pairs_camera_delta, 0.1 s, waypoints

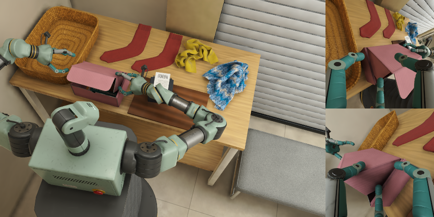R -197 -143 1441, -77 -33 55, 38 46 81, 75, tips 0 -46 147, 40 23 147, -39 19 146. L -456 -236 1403, 70 8 71, 70 -32 -64, 80, tips 0 47 146, 42 -24 146, -43 -23 146. Base. Camera 2128, 4 -49 -87

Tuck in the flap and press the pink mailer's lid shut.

R: position x=+0 y=+2 z=+5 rotation rx=-0.2 ry=+0.3 rz=-0.1 grip=+6 thumb thumb_x=+0 thumb_y=+0 thumb_z=-1 index index_x=+0 index_y=+0 index_z=+0 middle middle_x=-3 middle_y=+15 middle_z=+0 | L: position x=+1 y=-25 z=-57 rotation rx=-4.3 ry=-14.8 rz=+3.7 grip=+4 thumb thumb_x=+0 thumb_y=+3 thumb_z=+0 index index_x=+2 index_y=-1 index_z=+0 middle middle_x=+0 middle_y=-1 middle_z=+0 | base forward=+0 left=-1 turn_left=+0.0
